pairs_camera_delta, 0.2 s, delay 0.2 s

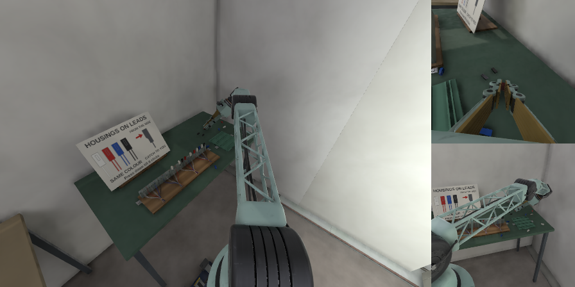R -70 -141 1378, -69 66 30, -27 -62 74, 10. Camera 820, 0 -76 -65

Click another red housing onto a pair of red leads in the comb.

position x=-36 y=+1 z=-44 rotation rx=-1.5 ry=-0.9 rz=-1.2 grip=-10
